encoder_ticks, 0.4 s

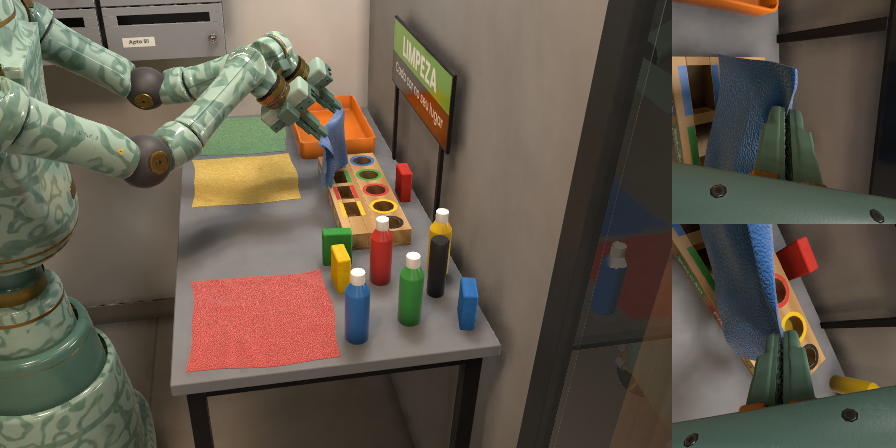R joints 53 -18 -34 65 139 93 119, 648 46 198, 69 0 -72, 69 -31 66, 2. L joints 54 4 -22 67 21 -85 -62, 722 195 192, 70 14 -70, 70 -32 64, 2. Torso joints 348. Base. Camera 321 -1202 763, 24 82 -52, 96 -28 0
2655,1849,1660,2790,3634,3110,3400,2,2667,2090,1801,2814,2291,1084,1348,2,348,0,0,2048

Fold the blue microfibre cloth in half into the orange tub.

2656,1849,1660,2789,3633,3111,3400,2,2668,2090,1800,2810,2289,1088,1349,0,348,3,1,2051
